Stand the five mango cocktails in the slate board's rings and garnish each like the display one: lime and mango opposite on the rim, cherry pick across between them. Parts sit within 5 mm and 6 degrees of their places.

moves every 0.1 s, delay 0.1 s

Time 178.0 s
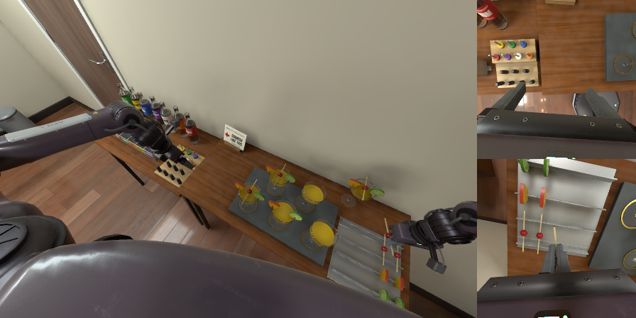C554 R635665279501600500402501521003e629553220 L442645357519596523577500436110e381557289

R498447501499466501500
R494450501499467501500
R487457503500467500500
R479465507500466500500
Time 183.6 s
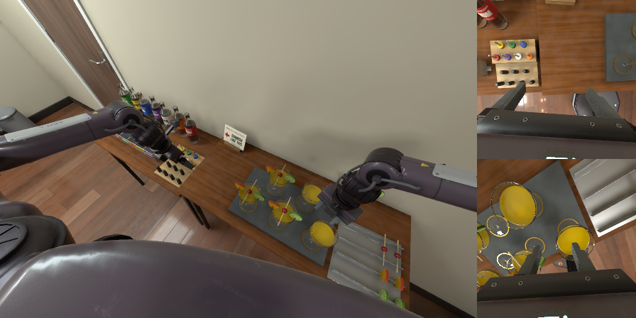C554 R578651298499600500554501416055e623548254 L442645357519596523577500436110e381557288

R536512462499519500500
R533518462500520500500
R532521462500521500500
R531523462500521500500
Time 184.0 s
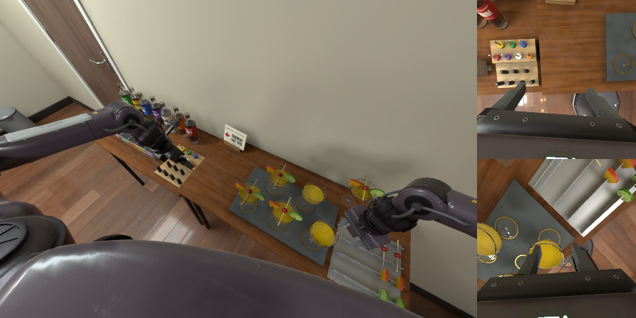C554 R594657282499600500526500403055e629550231 L442645357519596523577500436110e381557289

R530524462500520499500
R530524462500520499500
R530524462500520500500
R530524463500520500500
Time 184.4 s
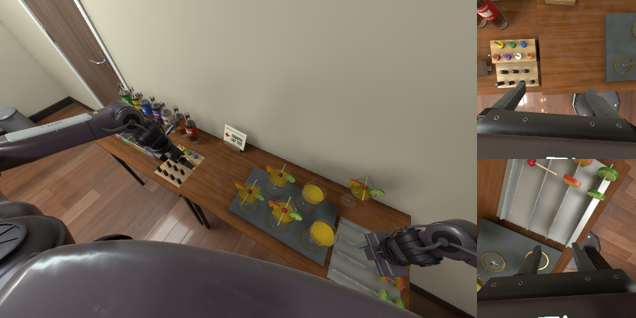C554 R607668266500600500495500400055e629551213 L442645357519596523577500436110e381557289

R530523462500520500500
R530523462500520500500
R529523464500520500500
R524519470500516500500
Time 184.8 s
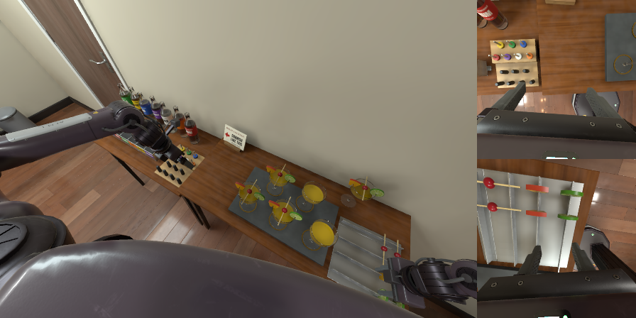C554 R620679249499600500465499406055e627550203 L442645357519596523577500436110e381557289

R518514477500512500500
R510508487501507499500e501499502
R504503493500504499500e501499503
R501500497e501500503
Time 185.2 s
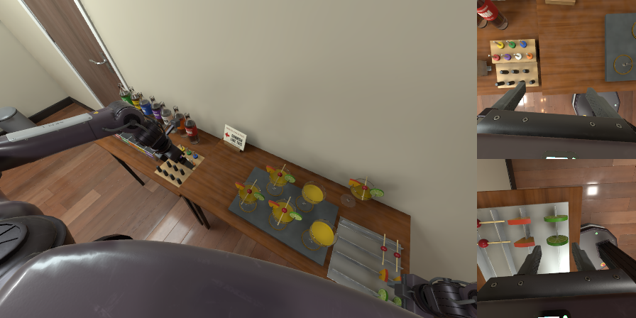C554 R627685241500600500451500413055e626550202 L442645358519596523577500436110e381557289

Re501500502
hold
R499500499
hold
R499504499501500500500
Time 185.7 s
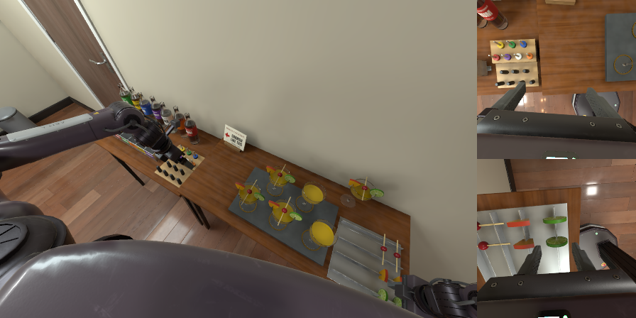C554 R627685241500600500450500414055e626550203 L442645357519596523577500436110e381557289

R499510499
R499515499
R499518500
R499518500
